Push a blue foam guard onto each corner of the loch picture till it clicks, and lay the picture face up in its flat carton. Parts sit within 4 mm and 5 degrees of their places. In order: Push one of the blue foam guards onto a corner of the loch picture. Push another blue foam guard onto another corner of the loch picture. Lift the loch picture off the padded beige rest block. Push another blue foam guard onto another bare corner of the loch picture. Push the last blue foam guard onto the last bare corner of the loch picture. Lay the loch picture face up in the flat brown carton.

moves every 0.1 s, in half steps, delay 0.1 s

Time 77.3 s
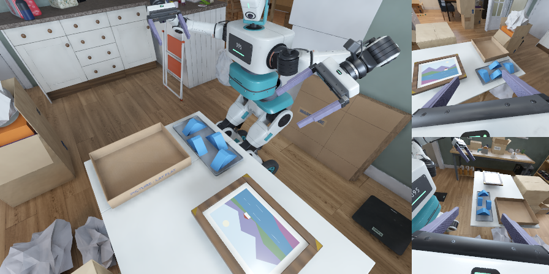C545 R462581491539560430412500452128e458591590 L559598378421561493475479594128e658582438

hold
B501500504
B505500514
B510500527
L500502498 B515501540
R500500498 B519501552
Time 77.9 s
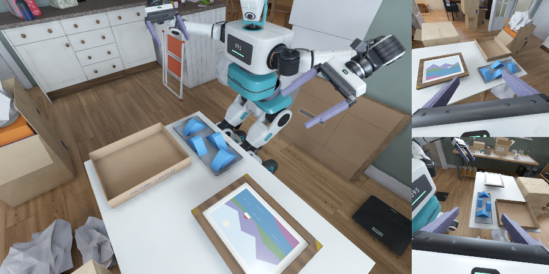C545 R461581479545560434417500444128e449591579 L569599375422561485466479592128e660582443

R500500496 L502500498 B523501561
L502500500 B525501567
B526502571
R502500500 B527502573
B526502572
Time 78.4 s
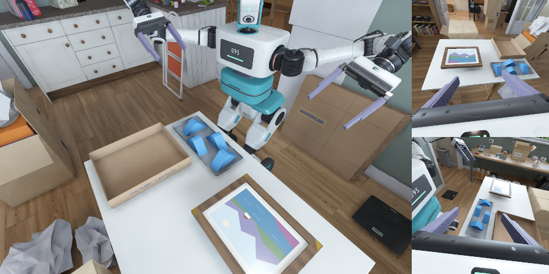C545 R464581443561560448435500424128e427591538 L596599372429561465443479579128e666582461

L500500500 B525502568
B522501561
B519501553
B515501542
L498500500 B511500530
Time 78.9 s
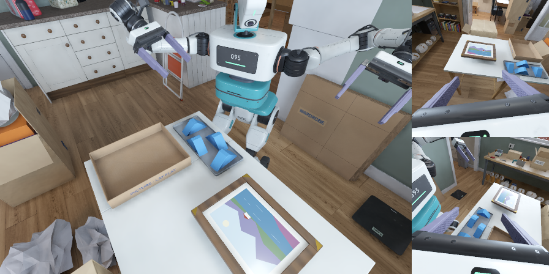C545 R473581418570560461451500413128e417591500 L616599375437561452429479567128e667582478

B506500517
R498500504 L496498500
hold
L500500500
hold
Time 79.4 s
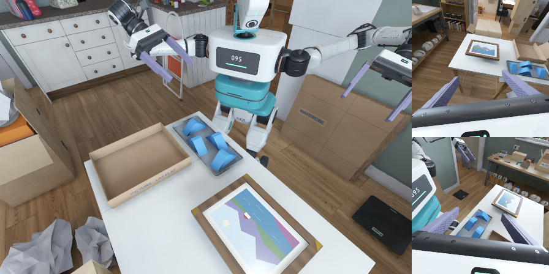C545 R475581415571560463454500411128e417591496 L618598375438561450427479565128e667582479

hold
R500506500500502500460 L487512487504498506460e507514484
R502514498502504502460 L470524472509494513460e512522469
R504528494504508504460 L453538457515492519460e511512453
R507540492504512504460 L442548444516488525500e510506447
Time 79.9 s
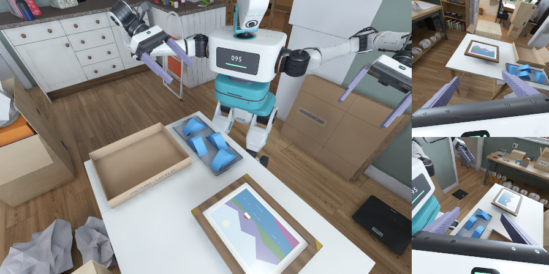C545 R475586415568562461449501414091e416592497 L610605368434557452427465559117e669585473

R507552492504514504461 L436554439518486527500e506496442
R507558490506514506500 L436554437518486527460e502490436
R507558490506516506500 L436554437518486527462
R507558492506516504500 L436554437520486527500
R506556494506516504500 L438552442520486527500
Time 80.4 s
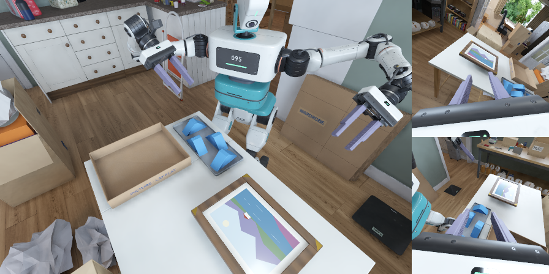C545 R477600412559566455438501421063e414596502 L594618352426549454433440543050e670585454

R507558492506514506500 L440552446518486527500
R507556492506514506500 L441552450518486527500
R505558492506514504500 L443552454518486527500
R505558492504514504500 L447550458518484527500
R506558494504512506500 L448548464520486527500
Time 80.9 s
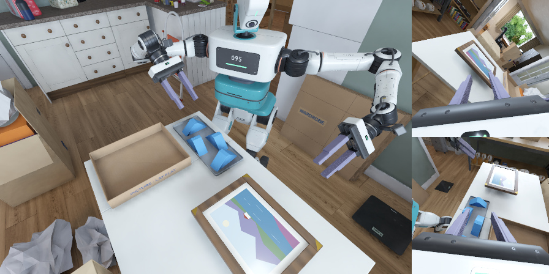C545 R479616410549572451428502431063e414600504 L578633339421537452448418522050e668592436

R506556494504512504500 L450546470520486527500
R504556494504512504500 L452546477518486527500
R502554496504512504500 L455542481516488525500
R504548496504510504500 L461538483516488523500
R504546496504510504500 L463536485515490521500
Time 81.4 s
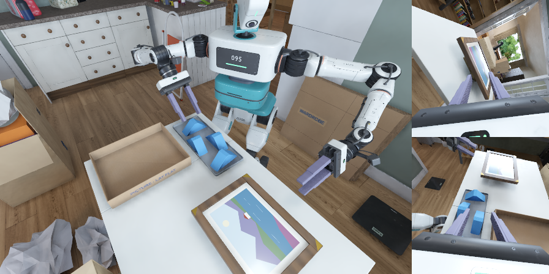C545 R480632409540576448420501440063e414604504 L564646332418525448471404500050e663600423

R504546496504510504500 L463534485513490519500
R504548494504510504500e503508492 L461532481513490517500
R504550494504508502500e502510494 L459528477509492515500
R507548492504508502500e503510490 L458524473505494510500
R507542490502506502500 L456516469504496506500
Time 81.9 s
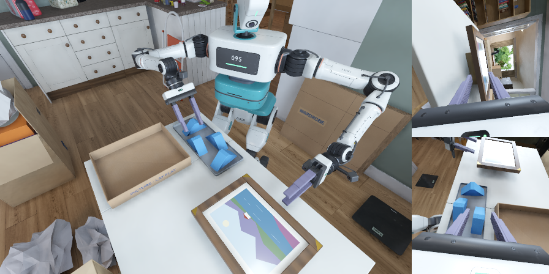C545 R481644407534579448416501446063e415606501 L554653327419518445484402490050e654602411

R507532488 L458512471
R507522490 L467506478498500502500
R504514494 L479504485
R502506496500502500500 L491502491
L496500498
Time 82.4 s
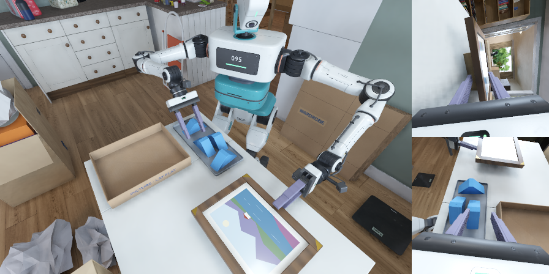C545 R483650405533579448415500448063e416609499 L546655322419517445486401490050e647605404

hold
hold
R510502497500496500487 L489502491500500502500e487496487
R526504494500494500500 L475506482498500504500
R543506487500490500500 L469506478496500506500
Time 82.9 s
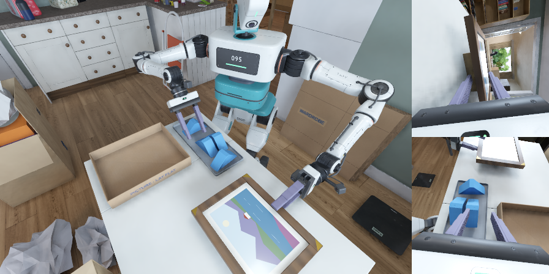C545 R486650404534579448416500446063e416609497 L543656320418515444487401491050e644605401

R551510484500488500500 L473506482496500506460
R541524489500490500500 L485504489498500504460
R521536493 L496502496500500500460
R508540495
R504556498 L500500500500500500469
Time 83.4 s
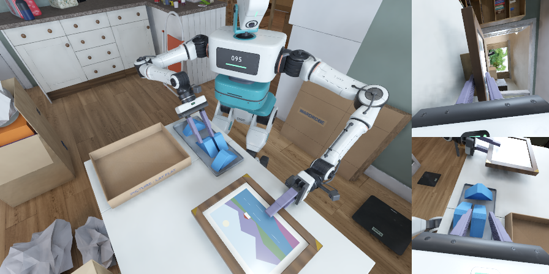C545 R494654401539577449420501440050e419612491 L539655317418511444491401494022e640606398

R502568498
R498576502
R498578502
R498504496502500500500 L498506496502500500500
hold
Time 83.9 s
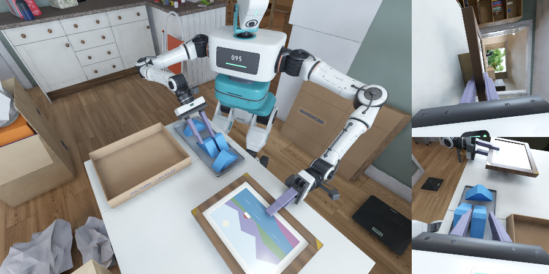C545 R495654401544574450421507440050e419614493 L539655317417507444494400496021e640607398

hold
hold
L500506496
hold
R496500504501502508500
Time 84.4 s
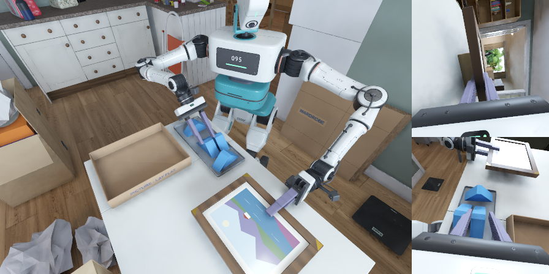C545 R495654400543575449420504440050e419614492 L539655317417508444494400496021e640607398

R493494508503502514530
R487494519503502512500
R480500533502502506500
R477516537
R482532531500500502500
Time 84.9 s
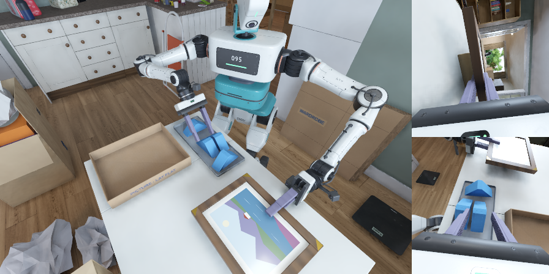C545 R491655408536579450419499441080e417612496 L539655317417507444494400496021e640607398

R487536517
R493530508
R502516494
R511506485
R515502479
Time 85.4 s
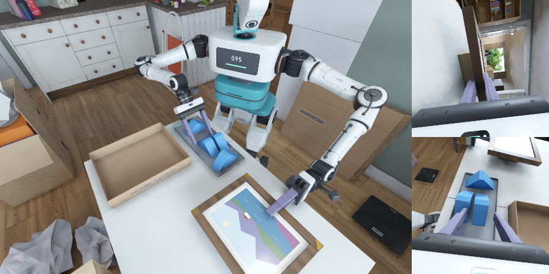C545 R491660408535579450419498441080e417615497 L539655317417507444494400496021e640607398

R515502479e508496474
R511502483
R509500487
hold
hold
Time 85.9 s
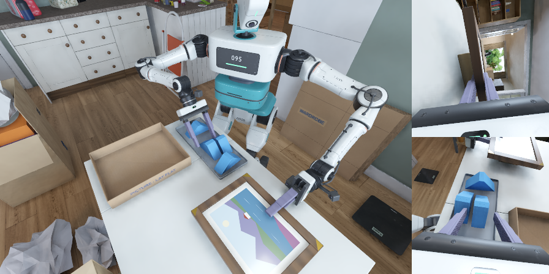C545 R494660404535579450419498441080e419614492 L539655317417507444494400496021e640607397

R500502498
hold
hold
R500502498492500493462
R500502498485500489500
R500502500489500491500
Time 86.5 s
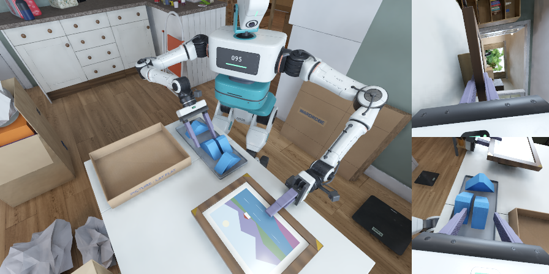C545 R494660404538574445419498441080e418617496 L539655317417507444494400496021e640607397

hold
R500500498498500500500
R498500498
R494498498
R488494495
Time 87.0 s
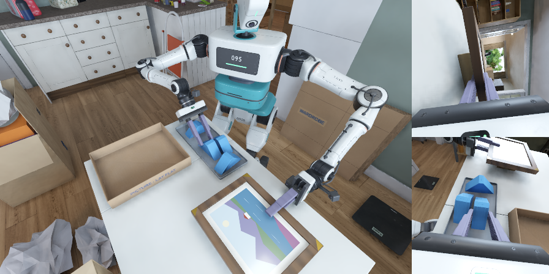C545 R493660403540572444419498441044e418617498 L539655317417507444494400496021e640607397

R481496491
R475500488
R477504488
R484506493500500500519
R492506497
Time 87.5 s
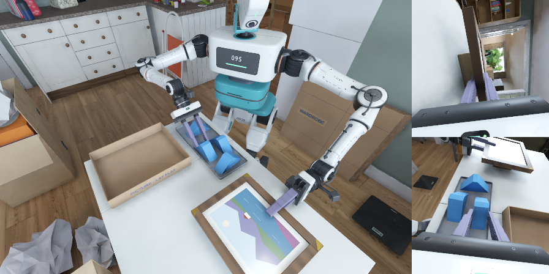C545 R488660401540572444419498441044e417617499 L539655317417507444494400496021e640607397

hold
hold
hold
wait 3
R502502496502500500500
R507504490504500502500
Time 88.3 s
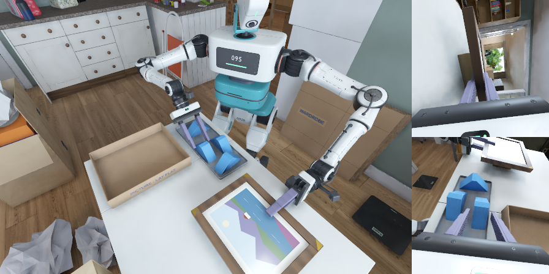C545 R488660401540573444419498441063e417617499 L539655317417507444494400496021e640607397

R511508485506500502500
R513510481508498503500
R513512479510498505500
R513510479508500505500
R511508485506500502500
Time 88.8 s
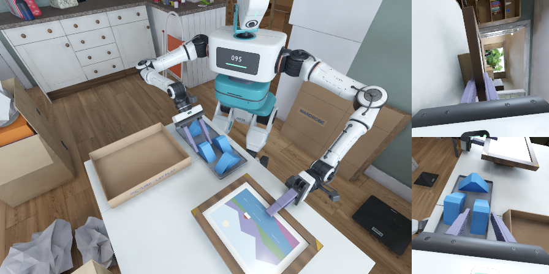C545 R491663396538578450420500440063e421616489 L539655317417507444494400496021e640607397

R507506488504500502500
hold
hold
hold
R500500500500500500460
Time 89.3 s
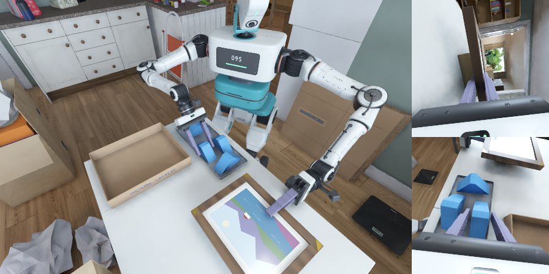C545 R492663395537579451420500440063e422616487 L539655317417507444494400496021e640607397

R500500500500500500460
R500500500500500500460
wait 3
R500502498500500500460
R500502498500500500490
R500492500500500500490 L500506498
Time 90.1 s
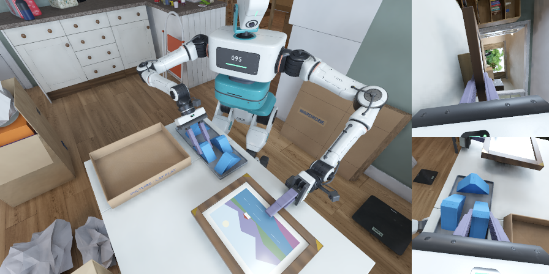C545 R492664394537579451420500440043e422616487 L539655317417507444494400496021e640607397

R500476500500500500490 L500502498502498496500
R500454498500500498500 L500494498
R498434498 L500486498500500500500
R492428495504502494500 L502474500500500502500
R487434491507504488500 L502464500498500506500
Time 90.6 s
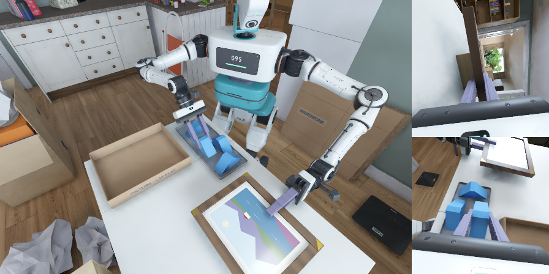C545 R492650394538579452419503441043e421611485 L539653317417508444494400496020e641607398

R477446484507508480500 L500452506493502510500
R469456478510512475500 L495444514489506513500
R464460473514514471500 L494450526489512513500
R462464473514516469500 L496462534493518512500
R460466473512516469500 L495468546495524510500
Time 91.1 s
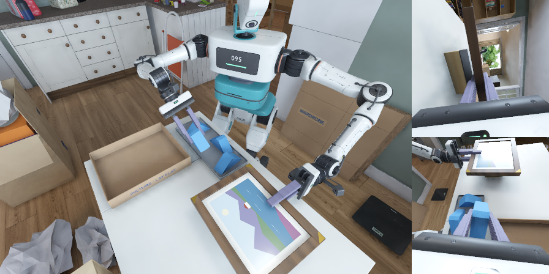C545 R483638388552573455417529452043e421609485 L539644322412502452498400499020e644604401

R460468471512516469500 L494474554495526508500
R462472471514516469500 L494478560495528508500
R460474471514516469500 L494480562498530506500
R460474471514516469500 L496480564498530506500
R460478471514516469500 L496478564497530508500
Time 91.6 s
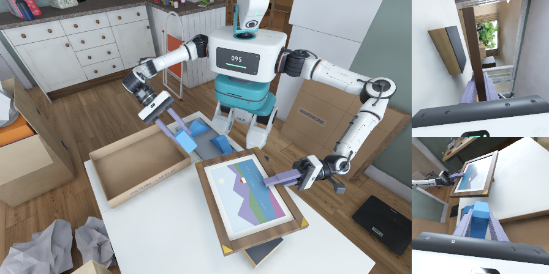C545 R471629379567560456426562472043e424610481 L537640341402502483498400500020e646601402

R460478471512516469500 L498480562497530508500
R458480471512516469500 L498480562499530508500
R464482473512514473500 L496480562499530508500
R471486480510510479500 L496480564500530506500
R483492487505506488500 L498482564500530506500
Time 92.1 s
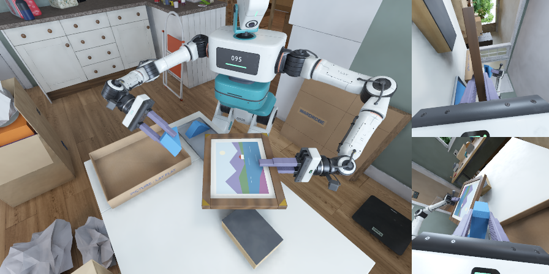C545 R462625372575547453441580487043e428610475 L537637356401502511498400500020e645600401

R492496495502504496500 L500480564499530508500
L500482564502530506500
R500500500500500500500 L502482564502530506500
L502482560502530506500
L502484554502526506500
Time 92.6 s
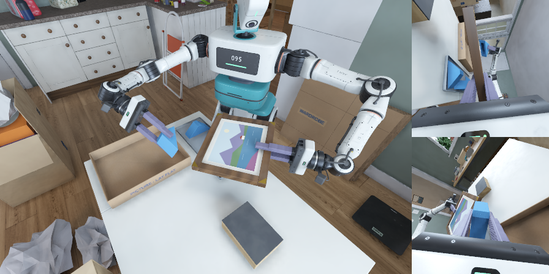C545 R461624371575546453443581488043e428610474 L537634373408502540499400501020e642599398

L501486548502522506500
L501488540504518506500
L502490528504514504500
L501492516504508504500
L499492510504504506500
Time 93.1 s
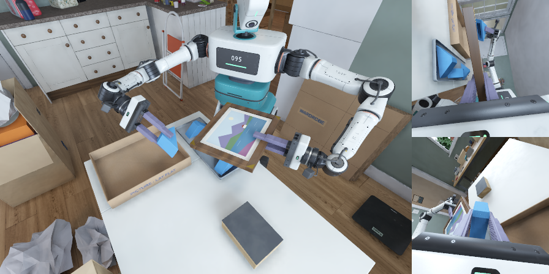C545 R461624371575546453443581488043e428610474 L537632383416501555499400501020e639598397

hold
L500494502506500506500
hold
hold
hold
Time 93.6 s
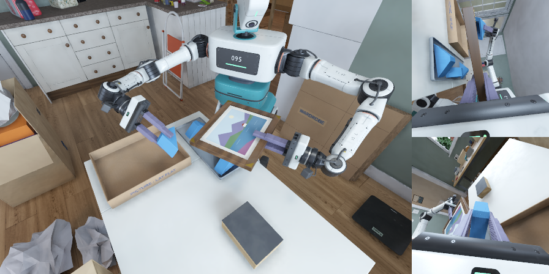C545 R461624371575546453443581488043e428610474 L537632383416500555500400500020e639599397

hold
R498498502 L500494502
L500492502504500506500
R500498502
L500494502
hold
R502502502500500498508
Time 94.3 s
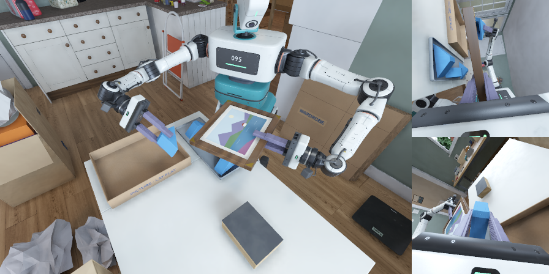C545 R461624372575546453443581488043e428610475 L537632383416499555501400499020e639599397

R508504503501500492500
R518508503501500486500
R532514504504500476500
R540516507504500468500
R542516507504500466500
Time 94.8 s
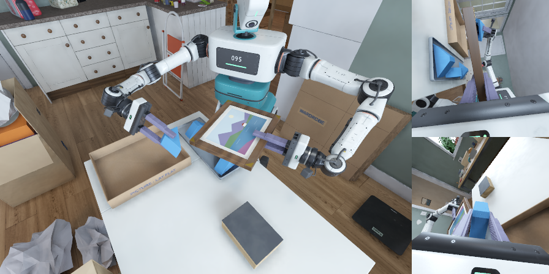C545 R466627372581536454455589490044e429617476 L537631383416499555501400499020e639599397

R538514507504500470500
R530508506503500480500
R522506506503500488500
R514506505501500490500
R504510502501500490500
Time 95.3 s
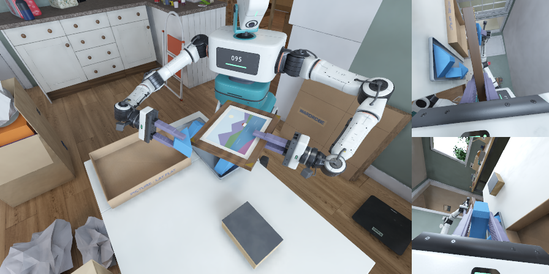C545 R474630374587519454475597493044e430626478 L537632383416499555501400499020e639599397

R502510500503498488500
R502508500503498488500
R506508502503500484500
R506506502503500482500
R510502503503500482500
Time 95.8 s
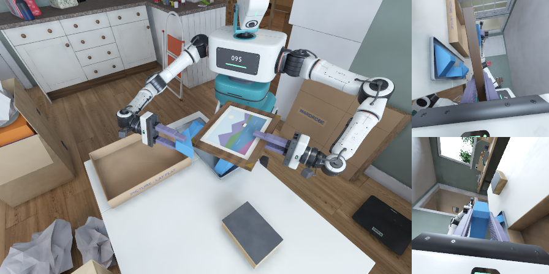C545 R475632374589508455489599496044e433630477 L537632383416500555499400499020e639599397

R514500503503500484500
R522500504503500488500
R528498506503498492500
R534498506500498494500
R534500506500500494500
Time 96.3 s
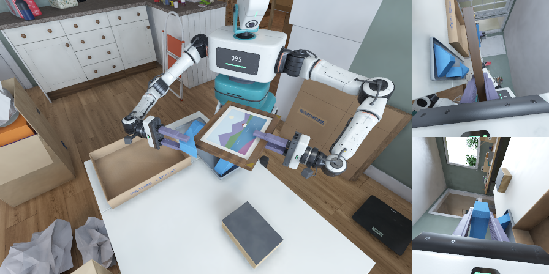C545 R481632375590499456500600498044e435635479 L538632383416500555500400500020e639599397

R528498506
R520498505
R514498505
R512500503
R510500503
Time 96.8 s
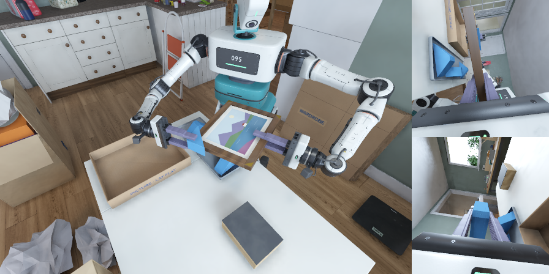C545 R485632376589498455501600499044e434637481 L538631383417499556501400499020e639599396

hold
hold
hold
R498500498
R490500497
R490498497
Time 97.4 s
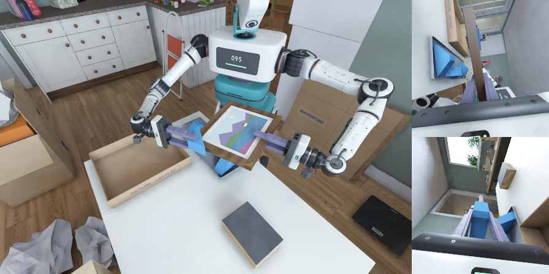C545 R485632376590498456502600499044e435637480 L538632383417499555500400499020e639599396

R494498500
hold
hold
R496500500500500500516
hold
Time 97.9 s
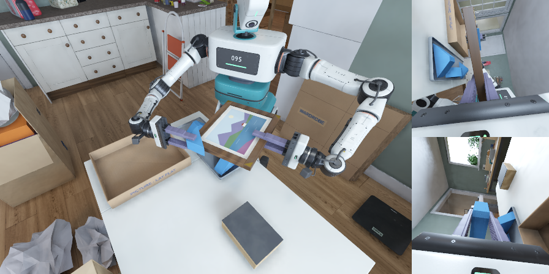C545 R484632376590498456502600499044e435636480 L537631383417499555500400499020e639599396

hold
hold
hold
hold
R492500503
R479500511
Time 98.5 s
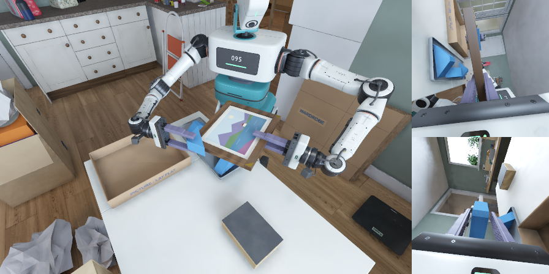C545 R483632376590498456502600499060e435636480 L537631383416499555501400499020e639599397

R463498519
R444500528
R442502532502502504500
R450502531505506508500
R464502528509508517503
